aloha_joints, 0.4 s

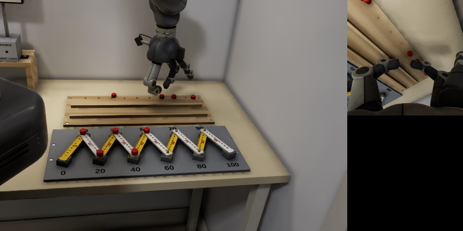R joints -16 61 -21 75 12 53 -22, 733 30 41, 5 0 -100, 99 -9 5, 24, tips 0 -25 158, 30 124 157, 0 23 160, -30 124 157. Torso joints 783. Camera -144 -406 520, 79 35 -50, 45 -89 10
[-0.275, 1.070, -0.372, 1.316, 0.208, 0.923, -0.376, 0.16, 0.000, -0.025, 0.158, 0.030, 0.124, 0.157, 0.000, 0.023, 0.160, -0.030, 0.124, 0.157, 0.783]

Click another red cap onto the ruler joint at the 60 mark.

[-0.265, 1.139, -0.365, 1.224, 0.209, 0.933, -0.359, 0.16, 0.000, -0.025, 0.157, 0.030, 0.125, 0.157, 0.000, 0.022, 0.160, -0.030, 0.124, 0.157, 0.783]
